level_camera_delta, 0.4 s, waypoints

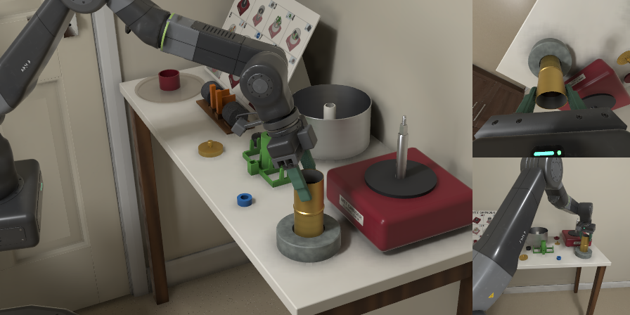R 100 770 1246, 35 93 -11, 31 0 95, 56. Base. Camera 1683, -2 49 87, 100 5 0

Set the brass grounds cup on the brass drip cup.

R500505500500500500494 B500500500
